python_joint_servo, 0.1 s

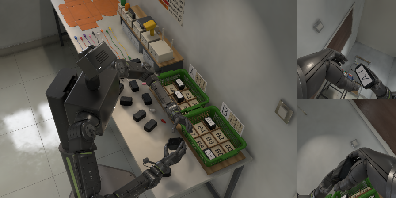R joints 36 54 -67 112 49 27 69, 457 -49 1073, 0 100 0, 87 0 50, 74, tips 12 -3 105, 17 84 105, 3 83 105, -11 82 102, -24 79 90. L joints 27 50 -56 108 31 26 84, 467 54 1056, 0 -100 0, -87 0 -50, 66, tips 13 0 105, 18 -79 106, 4 -79 105, -10 -79 102, -23 -80 90. Torso joints 780. Base. Camera 543 -971 2370, -16 66 -73, 97 25 1
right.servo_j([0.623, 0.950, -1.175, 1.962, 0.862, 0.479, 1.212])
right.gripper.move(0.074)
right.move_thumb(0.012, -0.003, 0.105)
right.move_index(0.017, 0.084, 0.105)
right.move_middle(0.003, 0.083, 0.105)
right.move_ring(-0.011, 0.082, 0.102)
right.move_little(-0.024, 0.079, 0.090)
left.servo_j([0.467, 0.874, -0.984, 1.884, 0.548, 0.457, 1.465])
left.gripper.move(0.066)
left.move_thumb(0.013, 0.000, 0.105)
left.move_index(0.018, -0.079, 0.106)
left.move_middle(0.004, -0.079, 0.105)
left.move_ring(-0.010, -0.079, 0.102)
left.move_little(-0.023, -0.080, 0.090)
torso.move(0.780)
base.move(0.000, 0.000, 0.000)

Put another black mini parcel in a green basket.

right.servo_j([0.623, 0.933, -1.181, 1.942, 0.832, 0.513, 1.198])
right.gripper.move(0.060)
right.move_thumb(0.013, 0.016, 0.106)
right.move_index(0.017, 0.073, 0.107)
right.move_middle(0.003, 0.077, 0.106)
right.move_ring(-0.010, 0.079, 0.102)
right.move_little(-0.024, 0.078, 0.090)
left.servo_j([0.466, 0.881, -0.981, 1.904, 0.568, 0.417, 1.479])
left.gripper.move(0.062)
left.move_thumb(0.013, -0.003, 0.105)
left.move_index(0.018, -0.078, 0.106)
left.move_middle(0.004, -0.077, 0.105)
left.move_ring(-0.010, -0.077, 0.102)
left.move_little(-0.023, -0.079, 0.090)
